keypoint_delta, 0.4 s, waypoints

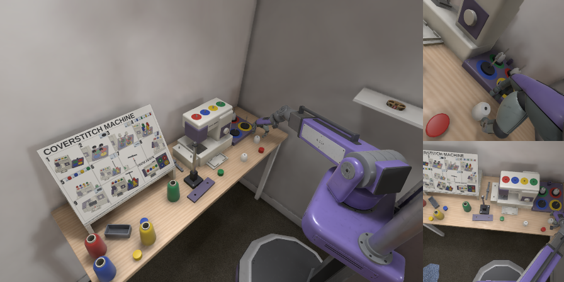R 363 854 1055, 0 100 0, -82 0 58, 49, tips 15 15 122, 24 80 123, 6 80 123, -8 31 78, -18 32 70. Base. Camera 921, 6 66 75, 100 -8 0

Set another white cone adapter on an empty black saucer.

R501537501502500495495500500t500501500i500499500m500500500r500500499l500500500 B500500500
